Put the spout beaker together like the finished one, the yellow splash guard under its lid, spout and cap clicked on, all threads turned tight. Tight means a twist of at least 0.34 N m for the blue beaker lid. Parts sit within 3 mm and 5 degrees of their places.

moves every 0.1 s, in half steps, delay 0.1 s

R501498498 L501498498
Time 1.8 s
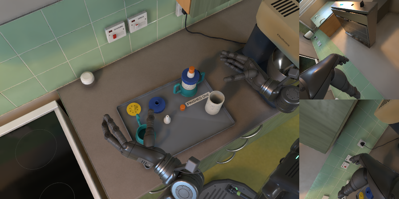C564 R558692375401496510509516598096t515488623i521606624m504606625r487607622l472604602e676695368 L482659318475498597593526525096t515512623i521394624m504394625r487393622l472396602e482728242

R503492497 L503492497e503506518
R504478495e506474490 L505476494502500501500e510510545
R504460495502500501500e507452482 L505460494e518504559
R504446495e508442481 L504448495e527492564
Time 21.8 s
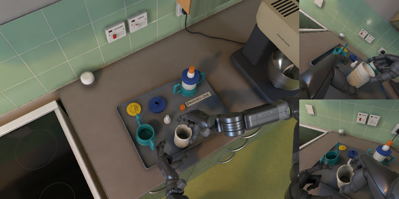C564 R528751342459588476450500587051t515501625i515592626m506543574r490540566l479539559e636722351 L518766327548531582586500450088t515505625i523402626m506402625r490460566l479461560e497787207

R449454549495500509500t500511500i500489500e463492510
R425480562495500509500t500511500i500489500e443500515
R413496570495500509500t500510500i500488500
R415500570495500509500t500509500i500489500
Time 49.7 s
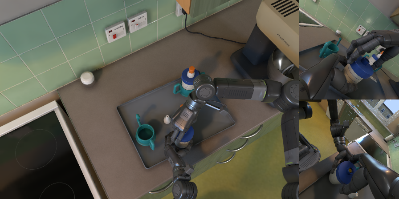C564 R527754341501600500442500418081t515498625i524594625m506595626r490540566l479539559e613712355 L525769339548531582586500450058t515492624i523419626m506418625r490457556l478458551e504787218

R500498497t500504500i500501500m500496500
R504498498t500504500m500495500
Rt500504500m500495500
Rt500504500m500500499
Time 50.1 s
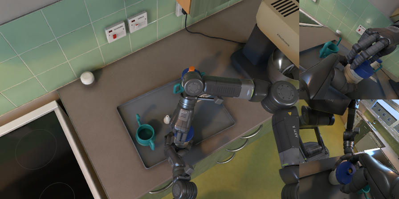C564 R526754341500600499466499406074t515503625i524594625m506591626r490540566l479539559e606713355 L525769339548531582586500450058t516492624i523419626m506419625r490457556l478458551e504788218

Rt500501500m500501500
Rt501508500i500495500m500495499l500500499
Rt501519499i499489501m500487499r500500497l500500497
R501498498503514500500t502532496i499483501m500483498
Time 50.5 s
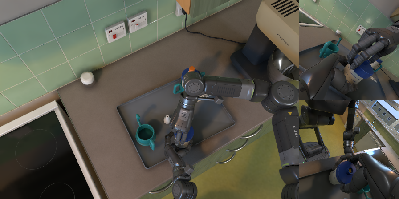C564 R526754341500600499466499406072t515506625i524593625m506592625r490540566l479539559e606713355 L525769339548531582586500450058t516492624i523419626m506419625r490457556l478458551e504788218

R501498498503554500500m500484498r500500497
R504498498500592500500t502532495i499483500m500482498r500500497l501501498
R506498499500608500500l501501498e590486492
R504498498502604501500t503532495r500500497l501501498
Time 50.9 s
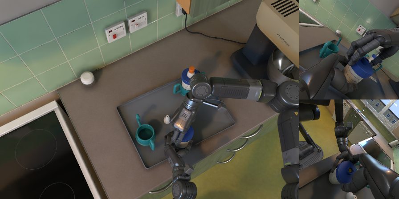C564 R526754341501600500428501431068t514508625i524592626m507590625r490540562l479540556e620712354 L525769339548531582586500449058t516492624i523419626m506418625r490457556l478458551e504787218

R503498497502596501500m499481497r500501497l500500498
R501500496500592503500
R501498496499590502500r500501497l500500498
R500498497500590500500
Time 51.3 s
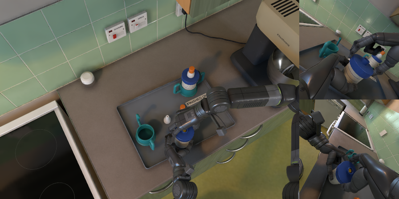C564 R527754341501600500401501485068t515508625i524591626m506590625r490541559l479540554e627710353 L525769339548531582586500449058t516492624i523419626m506418625r490457556l478458551e505787217

R500498497500588500500
R500498497502594501500r500501499l500501499
R498498496502600501500 Lt502459490m500520495
R498498496500606500500e414476506
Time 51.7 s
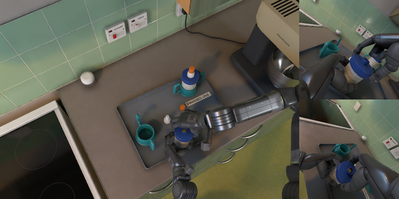C564 R528755340501600500412501548068t515508625i524591626m506590625r490541557l479541552e624708353 L525769339548531582586500449058t515492624i523419626m506418625r490457556l478458551e504787217

R498500496500612500500m500483498r499502499
R498498496500616500500e386472493
R497500495501614498500t503531496i498485500m500484498e388456482
R497500495501614498500t501515499i499493500m500492499r500499500e393430466
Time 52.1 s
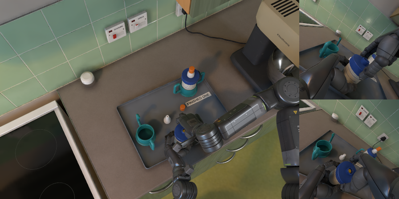C564 R527755340500600499472501596068t515507625i524591626m506589625r490543556l478542551e604703354 L525769339548531582586500450058t515492624i524419626m507418625r490457556l478458551e504787218

R498498496501614498500t501500500i500501500m499500500e405420455
R500498497501588498500t500499500m500501500e434446463
R500498497501544498500t501499500i500502500m500502500
Rt501499500i500503500m500502500
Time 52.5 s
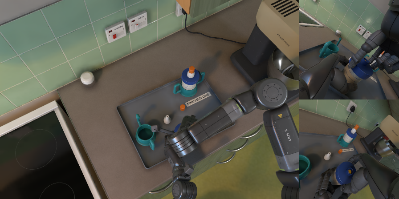C564 R527755339500600500546500589072t514504624i524592626m506590625r490542556l478542551e585689346 L525769339548531582586500450058t515492624i524419626m507418625r490457556l478458551e504787218

Rt501498500i500504500m500504500
Rt501491500i500507500m500507500r500499504l500500502
Ri500505500m500505500l500500503
R500498497500472500500t500495500i500501500r500499507l500499503
